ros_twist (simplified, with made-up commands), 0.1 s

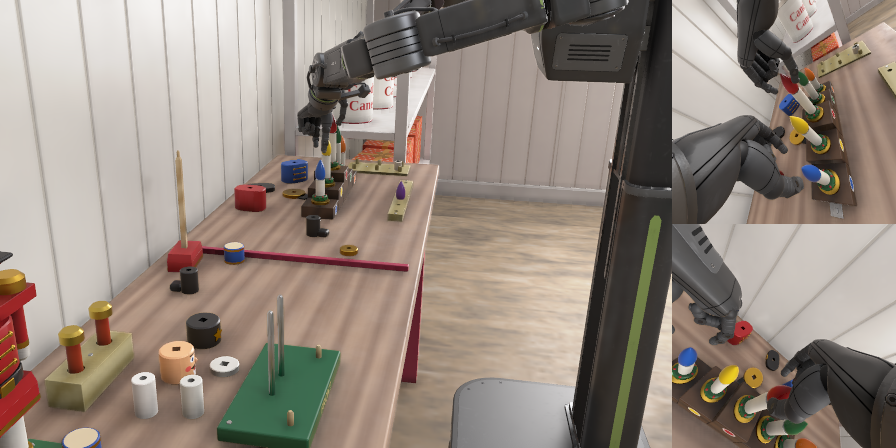R 565 -192 194, 0 0 -100, 100 0 0, 19, tips 12 19 104, 13 65 105, 5 37 62, -8 33 56, -18 33 50. L 563 -68 164, 0 0 -100, -55 84 0, 22, tips 13 -15 105, 13 -63 105, 5 -36 62, -8 -34 55, -18 -32 50. Base. Camera 249 1355 507, 18 -92 -34, -98 -19 1

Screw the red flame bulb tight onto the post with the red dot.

right_twist: {linear: {x: 0.000, y: -0.007, z: 0.002}, angular: {x: 0.00, y: 0.00, z: 0.00}}
right_gripper: {position: 0.024}
right_thumb: {thumb_x: 0.000, thumb_y: 0.000, thumb_z: 0.000}
right_index: {index_x: 0.000, index_y: 0.000, index_z: 0.000}
right_middle: {middle_x: 0.000, middle_y: 0.000, middle_z: 0.000}
right_ring: {ring_x: 0.000, ring_y: 0.000, ring_z: 0.000}
right_little: {little_x: 0.000, little_y: 0.000, little_z: 0.000}
left_twist: {linear: {x: 0.000, y: 0.000, z: 0.000}, angular: {x: 0.00, y: 0.00, z: 0.00}}
left_gripper: {position: 0.022}
left_thumb: {thumb_x: 0.000, thumb_y: 0.000, thumb_z: 0.000}
left_index: {index_x: 0.000, index_y: 0.000, index_z: 0.000}
left_middle: {middle_x: 0.000, middle_y: 0.000, middle_z: 0.000}
left_ring: {ring_x: 0.000, ring_y: 0.000, ring_z: 0.000}
left_little: {little_x: 0.000, little_y: 0.000, little_z: 0.000}
cmd_vel: {linear: {x: 0.000, y: 0.000}, angular: {z: 0.00}}
